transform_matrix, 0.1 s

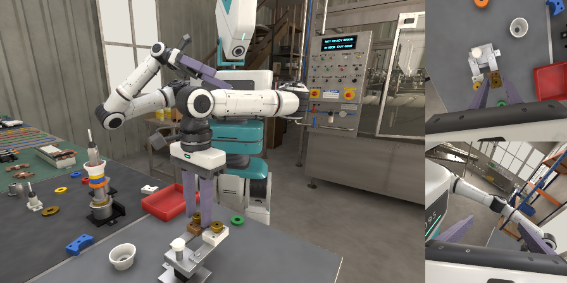R 296 6 391, 28 89 -36, 93 -16 34, 128. L 585 19 98, 0 0 -100, -50 -86 0, 40. Base. Camera 1008 165 405, -93 -24 -28, -25 97 -1
right matrix: -0.244 0.928 0.281 0.296 0.430 -0.156 0.889 0.006 0.870 0.337 -0.361 0.391; gripper: 0.128
left matrix: 0.864 -0.503 -0.001 0.585 -0.503 -0.864 0.001 0.019 -0.001 -0.001 -1.000 0.098; gripper: 0.040
base: 0.000 0.000 0.000

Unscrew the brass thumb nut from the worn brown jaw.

left matrix: 0.865 -0.502 0.000 0.585 -0.502 -0.865 0.001 0.019 -0.001 -0.001 -1.000 0.098; gripper: 0.000
